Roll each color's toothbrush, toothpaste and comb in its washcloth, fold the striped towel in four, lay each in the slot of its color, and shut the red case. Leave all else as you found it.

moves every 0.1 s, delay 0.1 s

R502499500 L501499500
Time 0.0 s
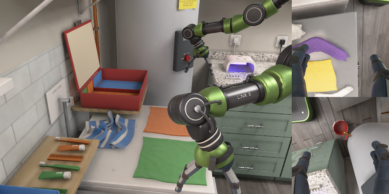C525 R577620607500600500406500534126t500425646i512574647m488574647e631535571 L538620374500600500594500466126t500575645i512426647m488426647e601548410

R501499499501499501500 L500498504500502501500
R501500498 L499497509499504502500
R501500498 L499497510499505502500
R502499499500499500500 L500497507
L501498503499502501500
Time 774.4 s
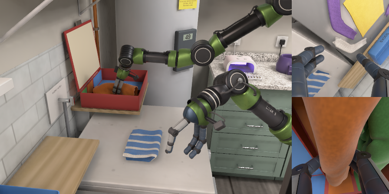C525 R461633560468595497488493401014t500471645i512501647m488503646e562572531 L523606399460588474425453453069t500543645i512458647m488457647e633607410

R502500501501500499500
R502501502502500499500
hold
R501500502502500500500t500508499i500499498m500499499
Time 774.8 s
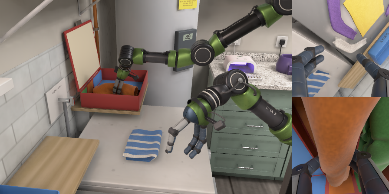C525 R461634560469595499488495401014t500471645i512501647m488503647e562572531 L523606399460588474425453453069t500543645i512458647m488457647e633607410

R501500502t500508500i500510499m500509500
R502500502t500509500i500515499m500514500
R502500502501500500500i500515499m500514500
R502499502502500500500t500503500i500516499m500514499
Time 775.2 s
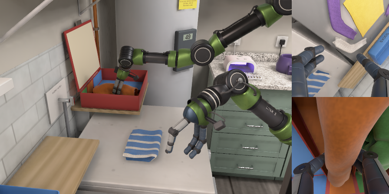C525 R461634561469595500488496401020t500478646i512515647m488516647e562572531 L523606399460588474425453453069t500543645i512458647m488457647e633607410

R502499502i500512499m500510499
R502499502t500496500i500508500m500507500
R502499502501500500500t500495500i500503501
R501499502t500493500i500502501m500502501
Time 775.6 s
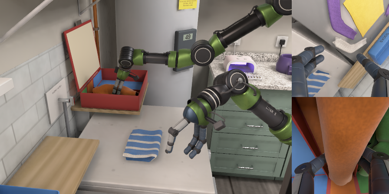C525 R461634562469595502488498401033t500476646i512526646m488526647e562572531 L523606399460588474425453453069t500543645i512458647m488457647e633607410

R501499502501500500500t500494500i500502500m500502500
R501499501501500500500t500495500i500503500m500503500
R502499501t500496500i500503500m500503500
R502498501501500500500i500503500m500503500
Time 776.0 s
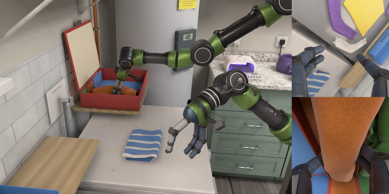C525 R461634563469595503488499401043t500469646i512528647m488529647e562572531 L523606399460588474425453453069t500543645i512458647m488457647e633607410

Rt500498500i500504500m500503500
Ri500504500
Rt500498500i500504500m500502500
R501498500
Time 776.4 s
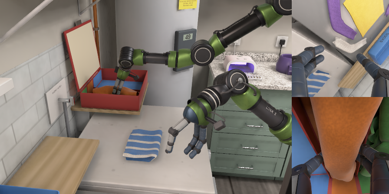C525 R461634563469595503488500401048t500467646i512531647m488532647e562572531 L523606399460588474425453453069t500543645i512458647m488457647e633607410

R501497499i500504500m500502500
R501495499t500499500i500504500
R502493499t500499500i500504500
R502490500
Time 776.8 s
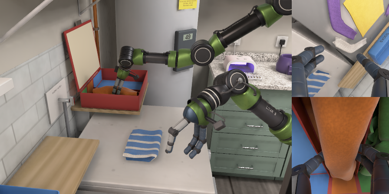C525 R461633563469595503488500401052t500465646i512535646m488534647e562572531 L523606399460588474425453453069t500543645i512458647m488457647e633607410

R502488500t500499500m500501500
R502489501t500499500i500499500
R502491501t500497500i500501500m500503500
R502493501
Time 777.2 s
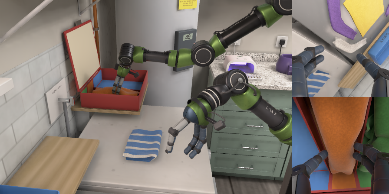C525 R462630563469595503488500401054t500464646i512536647m488535647e563572531 L523606399460588474425453453069t500543645i512458647m488457647e633607410

Rt500496500i500503500m500504500
hold
R501498501
hold
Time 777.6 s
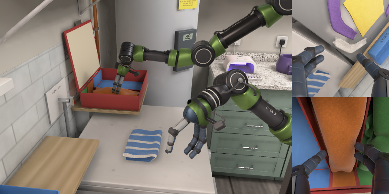C525 R462629563469595503488500401061t500461646i512538646m488538647e563573531 L523606399460588474425453453069t500543645i512458647m488457647e633607410

Rt500497500i500503500m500504500
hold
Ri500503500
hold
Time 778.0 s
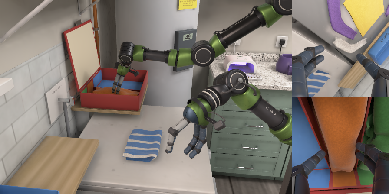C525 R462629564469595503488500401067t500458646i512541646m488542647e563572532 L523606399460588474425453453069t500543645i512458647m488457647e633607410

Rt500497500i500503500m500503500
R502498500
R502497500t500496500i500504500m500504500
R502496500t500497500
R502494500t500496500i500504500m500504500
R502492500500500499500
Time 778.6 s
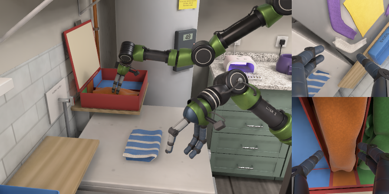C525 R462628564469595503488500401075t500454646i512545647m488545647e563573531 L523606399460588474425453453069t500543645i512458647m488457647e633607410

R503489500t500497500i500503500m500503500
R503486500500500499500
R504485499500500499500
R504484499i500501500
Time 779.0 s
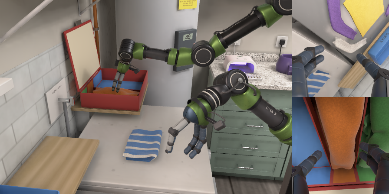C525 R462624564470595503488500401081t500451646i512548647m488548647e563573532 L523606399460588474425453453069t500543645i512458647m488457647e633607410

R504483499500500498500
R504482499
R504480499500500498500
R505478498499500498500
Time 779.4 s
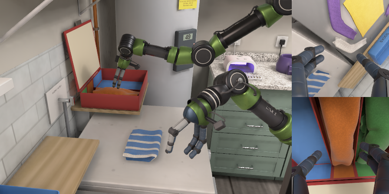C525 R464619563472596503488500401081t500450646i512548647m488549647e562572531 L523606399460588474425453453069t500543645i512458647m488457647e633607410

R506476498499500498500
R506475498500500497500
R506476499
R505482499500500498500
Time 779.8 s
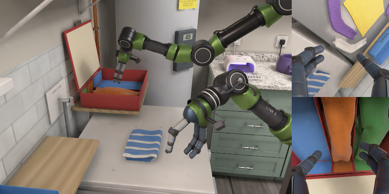C525 R465611563475597503488500401081t500450646i512549647m488549647e562571531 L523606399460588474425453453069t500543645i512458647m488457647e633607410

hold
hold
hold
hold
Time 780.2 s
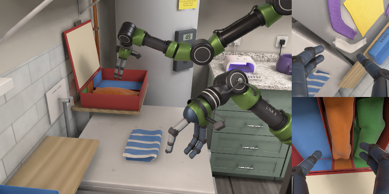C525 R466608563476597503488500401081t500450646i512549647m488549647e561571531 L523606399460588474425453453069t500543645i512458647m488457647e633607410

R506498497
R512498493500501499500
R519497489501501498500
R523496487501501497500
R525496486501500497500
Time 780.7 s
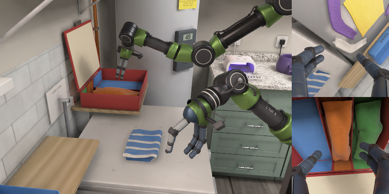C525 R470607560477597503487501401081t500450646i512549647m488549647e564575530 L523606399460588474425453453069t500543645i512458647m488457647e633607410

R526496487501501497500i500499500
R526497487501501497500m500499500
R525496487501501497500
R522497488501500497500
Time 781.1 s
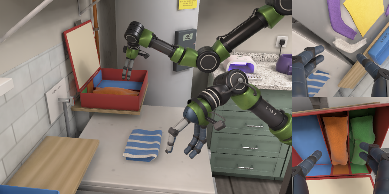C525 R479606556481598505486502401081t500450646i512548647m488548647e569580527 L523606399460588474425453453069t500543645i512458647m488457647e633607410

R518497490
R512498494500500498500
hold
hold
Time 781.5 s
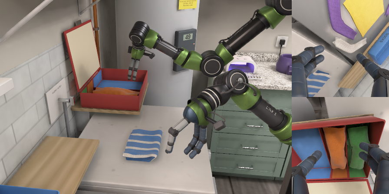C525 R484605553483598506487503401081t500450646i512548647m488548647e572583526 L523606398460588474425453453069t500543645i512458647m488457647e633607410

hold
R504499485500498503500
R508500471500497505500
R511501459500495507500
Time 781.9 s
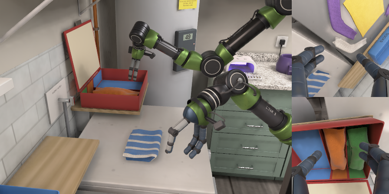C525 R485605550482598505488503401081t500450646i512548647m488548647e574585524 L522606399460588474425453453069t500543645i512458647m488457647e633607410

R511501458500496507500
R510502458500496507500
R509503459500496506500
R509504459499497505500
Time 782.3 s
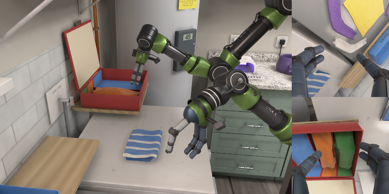C525 R488606535473596504492502400081t500450646i512548647m488548647e580590518 L523606398460588474425453453069t500543645i512458647m488457647e633607410

R509504459499497505500
R509504459499498504500
R508504459499498503500
R507504459499499502500
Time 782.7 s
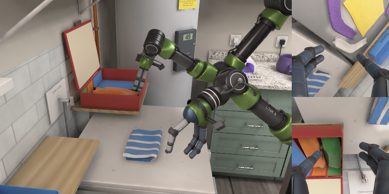C525 R491607521468595503495502400081t500450646i512548647m488548647e585593512 L523606398460588474425453453069t500543645i512458647m488457647e633607410

R507505459499499502500
R507507458499500501500
R507508457498500500500
R506510455498501500500t500501500
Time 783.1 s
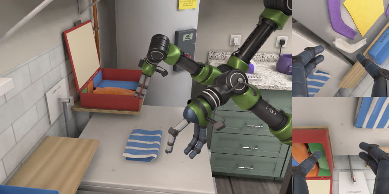C525 R493610506466594502496501400081t500450646i512548647m488548647e587593507 L523606398460588474425453453069t500543645i512458647m488457647e632607410

R506513454498502500500
R505516453498503500500
R505518453498503499500
R505519454497504499500t500504500i500496500m500497500
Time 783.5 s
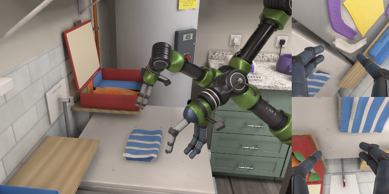C525 R494615490466594501493499400080t500451646i512548647m488548647e587592501 L523606398460588474425453453069t500543645i512458647m488457647e632607410

R504520456497504499500t500499500i500499500m500501500
R504521459498504499500t500499500m500500499
R504520462498504499500t500499500m500501500
R504519467498504499500i500501500
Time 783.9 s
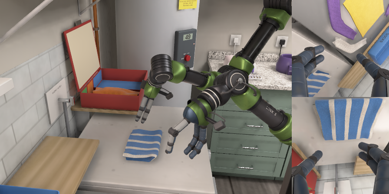C525 R495622474467594500488496401079t500451646i512546647m488547646e586589494 L523606398460588474425453453069t500543645i512458647m488457647e632607410

R503519472498504498500
R502517477499504497500m500499500
R502517480500503496500
R501515483501503495500
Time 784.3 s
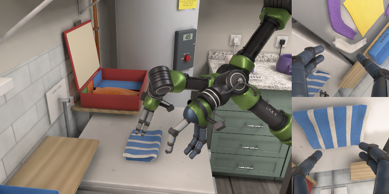C525 R496629464470595501483496402079t500451646i512547647m488548647e583585489 L523606398460588475425453453069t500543645i512458647m488457647e632607410

R501516485501503494500
R500515487501504493500
R500514490501503492500
R501509494501502494500
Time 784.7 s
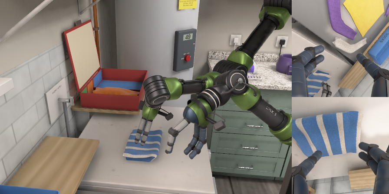C525 R496635459477597504479499402079t500451646i512547647m488547647e577578485 L523606398460588475425453453069t500543645i512458647m488457647e633607410

hold
hold
hold
hold
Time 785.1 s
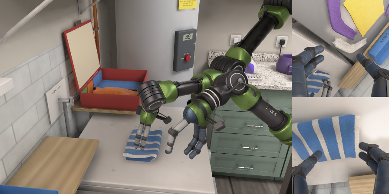C525 R496637457481598505478500403079t500451646i512547647m488547647e576576483 L523606398460588475425453453069t500543645i512458647m488457647e633607410

hold
R501499502
hold
R501499502
hold
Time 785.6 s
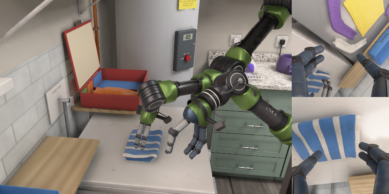C525 R496637458481598505478500402079t500451646i512547647m488547647e576577484 L523606398460588475425453453069t500543645i512458647m488457647e633607410

hold
R501502501
R501505501500500499500
R502508502
R502510502
R502511502499500499500
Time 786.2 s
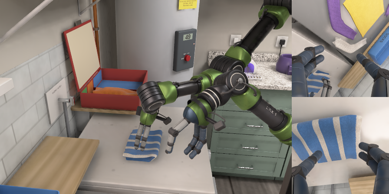C525 R496639458482598505478501402079t500451646i512547647m488547647e575576484 L523606398460588475425453453069t500543645i512458647m488457647e633607410

R502512502
R502512502499500498500
R503512502
R502510502
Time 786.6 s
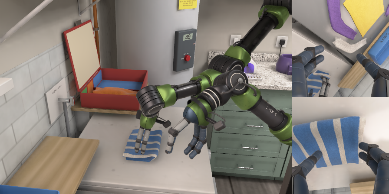C525 R496643458484599504478500402079t500451646i512547647m488547647e574575484 L523606398460588475425453453069t500543645i512458647m488457647e633607410

R502508502
hold
hold
hold
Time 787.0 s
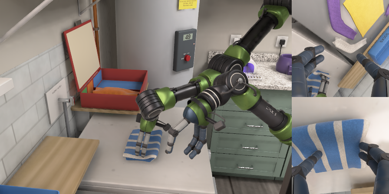C525 R497646459484599504478500402079t500452646i512547647m488547647e574575484 L523606398460588475425453453069t500543645i512458647m488457647e633607410

hold
R501501501
R501502501
R501503501
R501503501
R501504501
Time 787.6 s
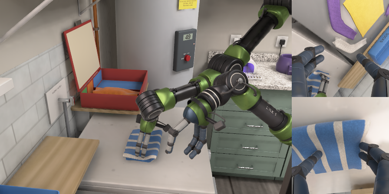C525 R497647459484599504478500402079t500452646i512547647m488547647e574574483 L523606398460588475425453453069t500543645i512458647m488457647e633607410

Rt500502500i500498500m500498500
R500502501t500504500i500496500m500496500
R500502501t500509499i500492500m500493500
Rt500512499i500490500m500491500
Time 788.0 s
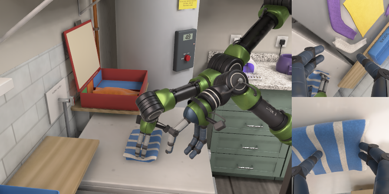C525 R496647459484599504478500402075t500453646i512546646m488545647e573574483 L523606398460588475425453453069t500543645i512458647m488457647e632607410

hold
R502502501i500493500m500494500
Rt500504500i500495500m500495500
R502503502500500499500
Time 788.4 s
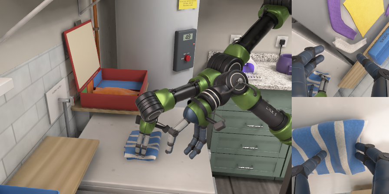C525 R496648458484599504478500402058t500462645i512538646m488537647e573573483 L523606398460588475425453453069t500543645i512458647m488457647e632607410

hold
hold
Rt500501501
R502502501t500499501i500500501m500501500
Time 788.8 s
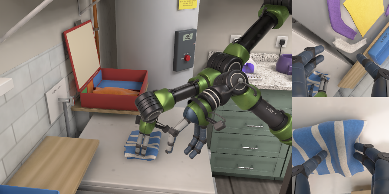C525 R496648459485599504478500402056t500463645i512537646m488536647e573573483 L523606398460588475425453453069t500543645i512458647m488457647e632607410

Rt500496501i500503501m500504500
Rt500494500i500506500m500507500
Rt500493500i500506500
Rt500494500i500507500m500506500
Rt500495500
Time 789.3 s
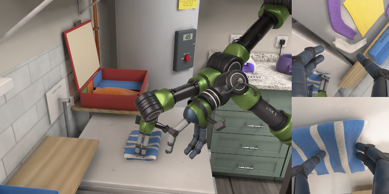C525 R496648458485599504478500402066t500458645i512541646m488542647e573573483 L523606398460588475425453453069t500543645i512458647m488457647e632607410

Rt500496500i500505501
R502503502t500499500i500501501m500501500
Rt500505500i500496500m500497500
Rt500510500i500492500m500493500
Rt500514498i500489499m500489499
Rt500515498i500487499m500488499
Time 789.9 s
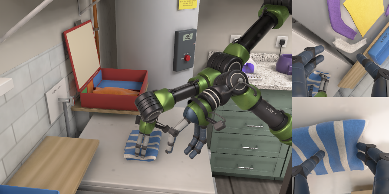C525 R496648459485599504478500402062t500461645i512539646m488540647e573573483 L523606398460588475425453453069t500543645i512458647m488457647e632607410

Rt500512498i500489499m500490499
Rt500507500
Rt500502500i500497500m500498500
Rt500496501i500503501m500502500
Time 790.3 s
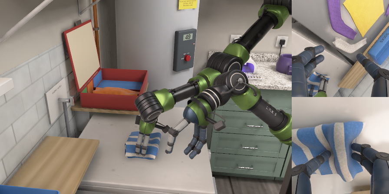C525 R496648459485599504478500402041t500472644i512529645m488530646e573573483 L523606398460588475425453453069t500543645i512458647m488457647e632607410

R502503501t500492502i500505502m500505501
Rt500492502i500506502m500505501
Rt500492502i500506501m500504501
Rt500493501i500505501m500503501
